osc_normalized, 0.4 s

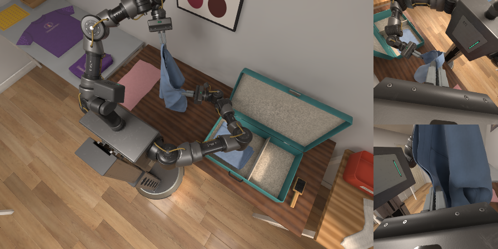R 459 -74 362, -42 91 2, 91 42 -1, 3. L 488 53 630, -49 -45 -75, -67 74 0, 4. Base. Camera -15 -450 1261, 31 24 -92, 56 -83 -3

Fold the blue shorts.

[-0.044, -0.139, 0.272, -0.241, -0.102, -0.159, 1.00, -0.057, 0.184, -0.063, -0.042, 0.031, 0.292, 0.90, 0.000, 0.000, 0.000]
